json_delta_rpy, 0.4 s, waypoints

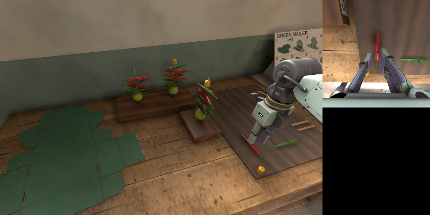R 630 -259 925, 0 0 -100, 43 -90 -1, 21. Base. Camera 240 12 1356, 75 11 -65, 15 -99 0

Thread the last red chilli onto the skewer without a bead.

{"arm": {"position": {"x": 2.6, "y": -3.7, "z": -6.0}, "rotation": {"roll": -0.4, "pitch": -0.2, "yaw": -0.1}}, "base": {"forward": 0.1, "left": -0.1, "turn_left": 0.0}}
